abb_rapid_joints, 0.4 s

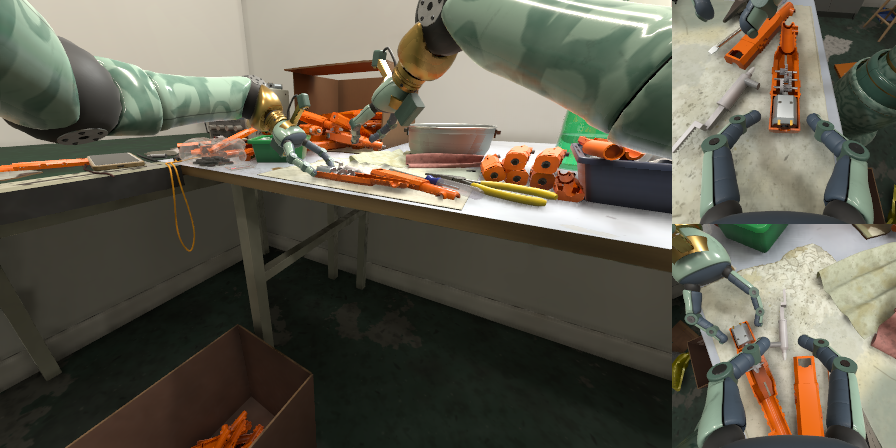R joints 76 -13 -54 69 48 -68 90, 490 227 59, 31 64 -70, 90 -44 0, 22, tips 0 -17 96, 0 16 97. L joints 64 58 -43 65 122 -95 1, 454 282 15, -3 -81 -58, -100 4 0, 36, tips 0 24 96, 0 -24 97. Torso joints 180. Head 32 23. Camera 119 50 95, 78 48 -39, 52 -85 0
T_ROB_R: MoveAbsJ [76.0,-12.8,-54.2,68.7,47.8,-68.4,89.5], vmax, fine, tool0;
T_ROB_R: g_MoveTo 21.8;
T_ROB_R: Set_thumb [0.0,-16.5,96.2];
T_ROB_R: Set_index [0.0,16.2,97.0];
T_ROB_L: MoveAbsJ [63.7,58.2,-43.0,65.1,121.8,-95.2,0.5], vmax, fine, tool0;
T_ROB_L: g_MoveTo 36.4;
T_ROB_L: Set_thumb [0.0,23.8,96.2];
T_ROB_L: Set_index [0.0,-23.5,96.9];
Set_torso [180.1];
Set_head [31.6,23.0];

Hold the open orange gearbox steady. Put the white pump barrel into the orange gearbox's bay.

T_ROB_R: MoveAbsJ [76.1,-13.1,-54.1,68.3,47.7,-68.2,89.4], vmax, fine, tool0;
T_ROB_R: Set_thumb [0.0,-16.6,96.2];
T_ROB_R: Set_index [0.0,16.5,97.0];
T_ROB_L: MoveAbsJ [63.5,58.1,-43.0,64.8,121.8,-95.2,0.2], vmax, fine, tool0;
T_ROB_L: g_MoveTo 37.1;
T_ROB_L: Set_thumb [0.0,23.8,96.1];
T_ROB_L: Set_index [0.0,-23.7,97.0];
